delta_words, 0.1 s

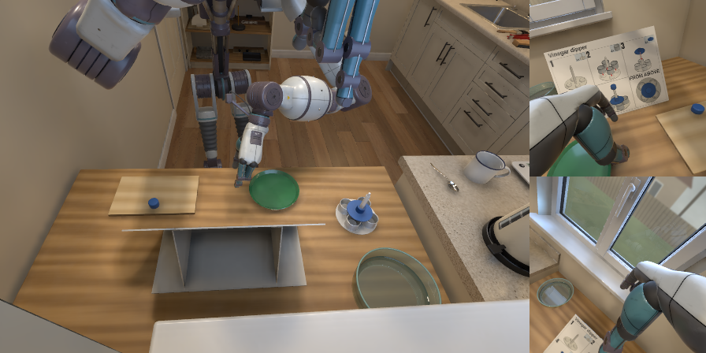R 81 158 330, 0 100 0, 28 0 -96, 83, tips 21 -14 152, 22 125 154, 9 55 93. L -49 642 560, -33 94 -5, -15 0 99, 37, tips 21 -19 153, 21 -97 155, 9 -55 93. Base. Camera 761, 5 76 65, 100 -6 0

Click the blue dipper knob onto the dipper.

R down 1 tipaway 0t500500500i500504498m500500499 L left 52 down 10 near 15 tipaway 0 open 1t500500500i500500500m500500500 B500500500
